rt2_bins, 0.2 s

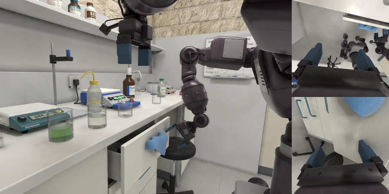R 537 -23 59, 75 16 -64, 63 12 77, 94. L 544 365 435, 0 0 -100, 0 -100 0, 94. Camera 285 776 400, 47 -87 -15, -88 -47 2

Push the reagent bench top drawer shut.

0 150 128 128 128 128 128 0 128 128 128 128 128 128 0
